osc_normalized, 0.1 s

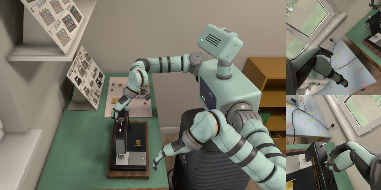R 540 35 261, 0 0 -100, 91 42 0, 22, tips 13 22 104, 20 55 105, 5 57 105. L 413 363 343, 0 0 -100, -100 0 0, 81, tips 13 10 103, 18 -89 104, 3 -90 105. Base. Camera 604 809 966, -16 -79 -59, -98 18 3

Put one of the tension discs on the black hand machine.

[0.000, 0.000, 0.000, 0.000, 0.000, 0.000, 0.83, 0.000, 0.000, 0.000, 0.000, 0.000, 0.000, 0.000, 0.000, 0.000, 0.000, 0.000, 0.000, 0.000, 0.000, 0.000, -1.00, 0.000, 0.000, 0.000, 0.000, 0.000, 0.000, 0.000, 0.000, 0.000, 0.000, 0.000, 0.000]
